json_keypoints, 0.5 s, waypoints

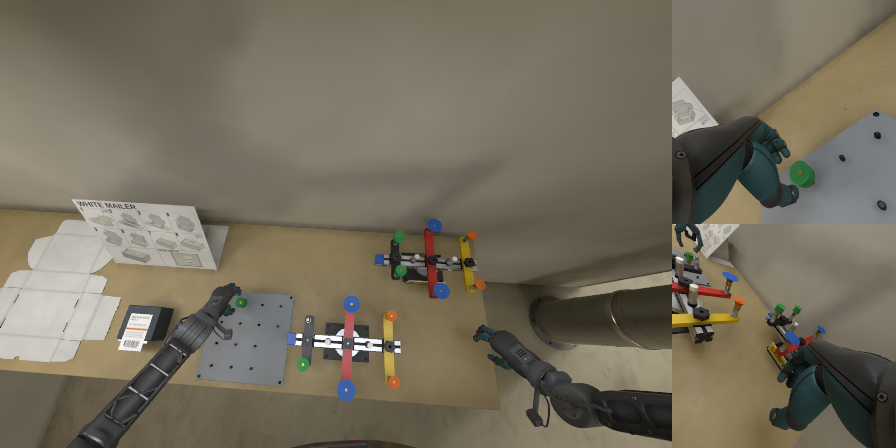R 156 -427 1053, 1 0 -100, 93 38 1, 38, tips 15 20 124, 24 73 126, 6 74 125, -10 40 66. L 333 351 932, -1 2 -100, -99 11 1, 40, tips 15 -19 124, 24 -75 125, 6 -74 125, -10 -40 66. Base. Camera 219 -3 1837, 40 -2 -92, -5 -100 0
{"right": {"points": [154.3, -427.4, 1173.3, 128.8, -438.2, 1053.0, 182.6, -416.4, 1053.6], "thumb": [14.7, 20.5, 124.1], "index": [23.9, 73.3, 125.6], "middle": [6.0, 73.8, 125.4], "ring": [-10.0, 40.3, 66.0]}, "left": {"points": [333.9, 348.7, 1052.3, 303.0, 354.0, 932.6, 362.7, 347.2, 932.0], "thumb": [14.8, -19.2, 124.0], "index": [23.7, -74.6, 125.4], "middle": [6.1, -74.0, 125.4], "ring": [-10.2, -40.2, 65.7]}, "base": [0.0, 0.0, 0.000]}

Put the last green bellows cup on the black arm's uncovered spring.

{"right": {"points": [154.3, -427.5, 1173.3, 128.8, -438.3, 1053.0, 182.5, -416.5, 1053.6], "thumb": [14.6, 20.7, 124.1], "index": [23.8, 73.8, 125.6], "middle": [6.0, 73.7, 125.4], "ring": [-10.0, 40.1, 66.0]}, "left": {"points": [332.5, 338.1, 1027.4, 302.7, 343.6, 907.5, 362.4, 336.2, 907.4], "thumb": [15.0, -18.9, 124.0], "index": [23.9, -74.9, 125.5], "middle": [6.6, -73.8, 125.0]}, "base": [0.0, 0.1, 0.000]}
